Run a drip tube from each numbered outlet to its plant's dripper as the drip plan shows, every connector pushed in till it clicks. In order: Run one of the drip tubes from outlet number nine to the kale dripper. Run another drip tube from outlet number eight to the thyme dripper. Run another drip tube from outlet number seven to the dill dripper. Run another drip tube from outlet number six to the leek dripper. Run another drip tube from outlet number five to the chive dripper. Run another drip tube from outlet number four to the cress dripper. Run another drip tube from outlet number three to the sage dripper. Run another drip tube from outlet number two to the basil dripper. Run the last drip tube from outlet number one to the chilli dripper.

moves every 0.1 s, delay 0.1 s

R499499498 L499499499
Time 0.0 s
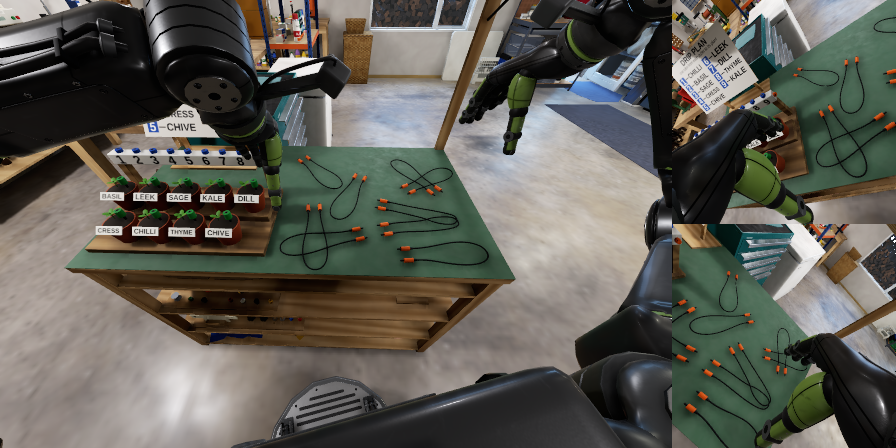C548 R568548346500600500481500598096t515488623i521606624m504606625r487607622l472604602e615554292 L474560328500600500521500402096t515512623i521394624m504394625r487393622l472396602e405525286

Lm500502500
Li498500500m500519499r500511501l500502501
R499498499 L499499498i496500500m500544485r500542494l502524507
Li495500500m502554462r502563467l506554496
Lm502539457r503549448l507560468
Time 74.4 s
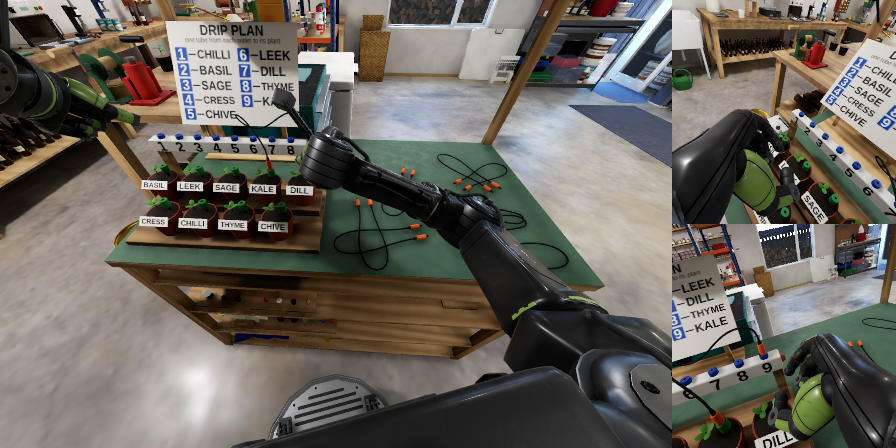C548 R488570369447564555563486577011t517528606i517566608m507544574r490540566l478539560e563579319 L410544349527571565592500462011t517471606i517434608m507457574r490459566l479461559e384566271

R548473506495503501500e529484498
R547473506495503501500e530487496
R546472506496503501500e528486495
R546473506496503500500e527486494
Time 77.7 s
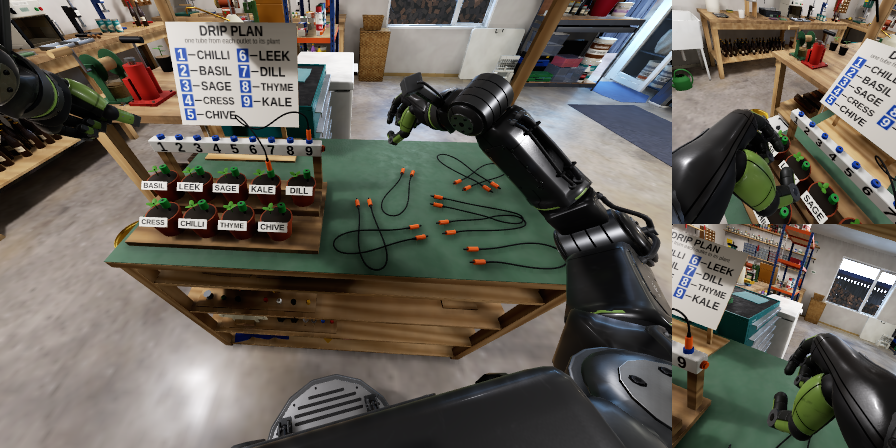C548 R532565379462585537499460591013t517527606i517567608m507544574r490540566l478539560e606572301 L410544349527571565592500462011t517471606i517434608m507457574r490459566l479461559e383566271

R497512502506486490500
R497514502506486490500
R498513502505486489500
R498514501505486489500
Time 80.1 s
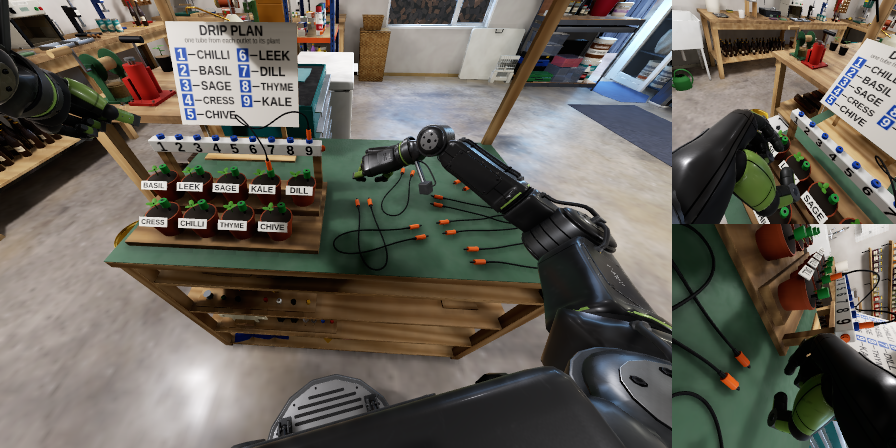C548 R527609386494585552400498492013t517527606i517567608m507544574r490540566l478539560e596578306 L410544349527571565592500462011t517471606i517434608m507457574r490459566l479461559e383566271

R500527499
R500509499
hold
hold
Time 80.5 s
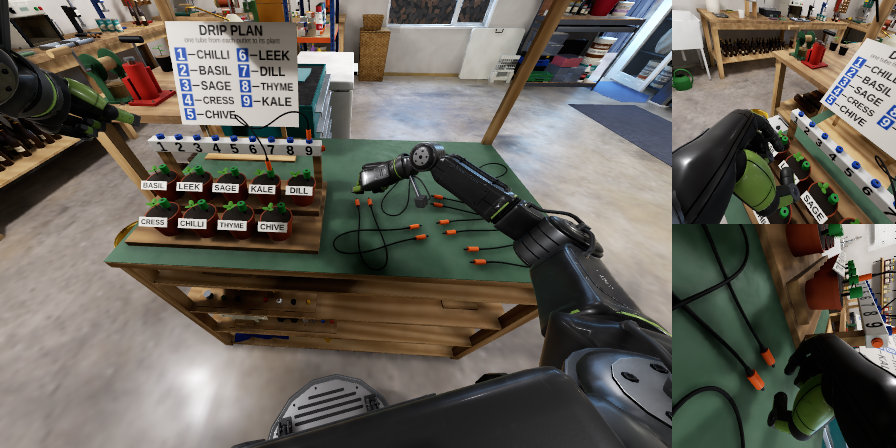C548 R527617387494585553401500490013t517527606i517567608m507544574r490540566l479539560e596581306 L410544349527571565592500462011t517471606i517434608m507457574r490459566l479461559e383566271

hold
R501500498500501499500e501497501
R502502497e503497499
R502502496500501500500
R502503496500501500500
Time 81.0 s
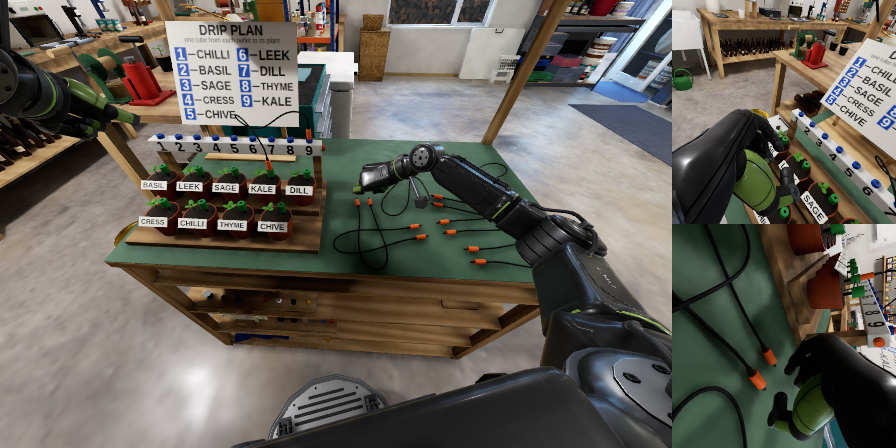C548 R527617386496585553400500491013t517527606i517567608m507544574r490540566l479539560e596580305 L410544349527571565592500462011t517471606i517434608m507457574r490459566l479461559e383566271

R502503496500501500500
R502503497500502500500
R502503497
R502503496500501500500
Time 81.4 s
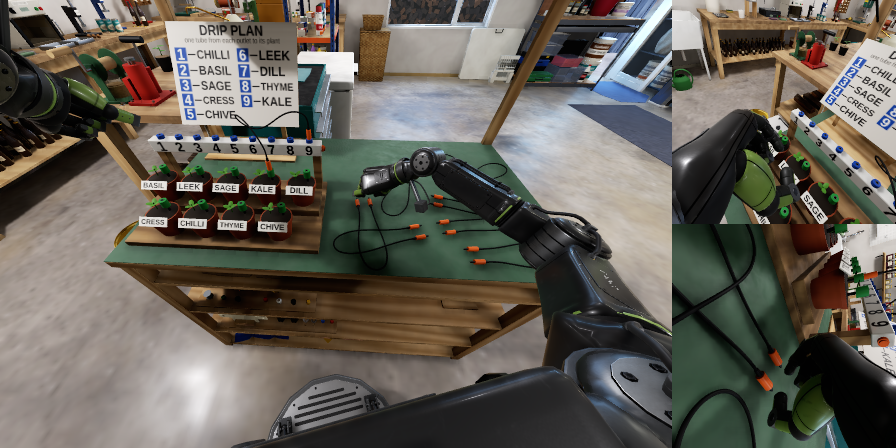C548 R528619385497585553400500493013t517527606i517567608m507544574r490540566l479539560e598581304 L410544349527571565592500462011t517471606i517434608m507457574r490459566l479461559e383566271

R502503496500501500500
R502503496500501500500
R502503497500501500500
R502503497500501500500
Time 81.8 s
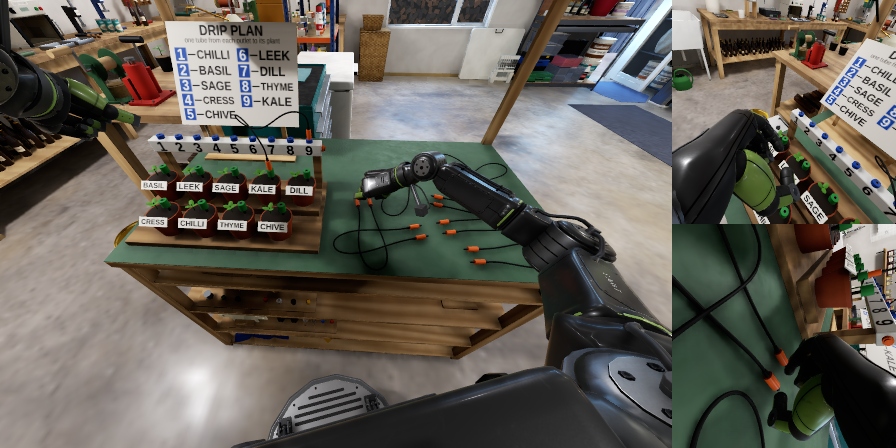C548 R529621384497585553400500494013t517527606i517567608m507544574r490540566l479539560e599581303 L410544349527571565592500462011t517471606i517434608m507457574r490459566l479461559e383566271

R502503498500501500500
R502503498
R502503499
R503503499
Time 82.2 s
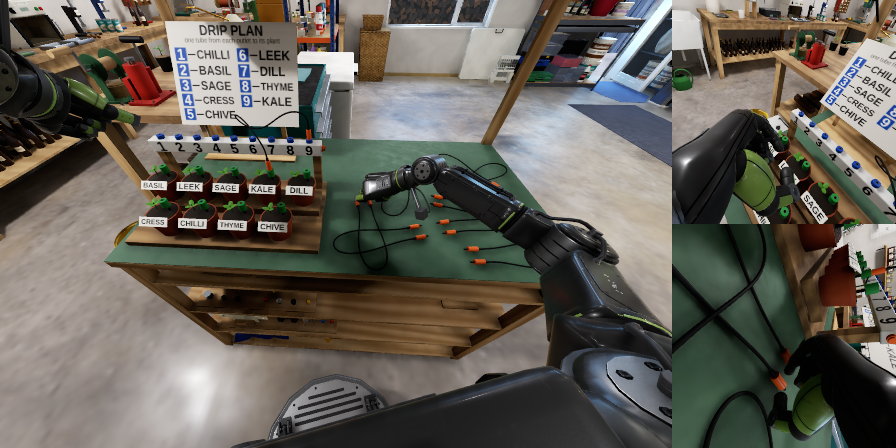C548 R530623383498585553400500496013t517527606i517567608m507544574r490540566l479539560e600582302 L410544349527571565592500462011t517471606i517434608m507457574r490459566l479461559e383566271

R504502499
R505501499
R505500499
R505500500
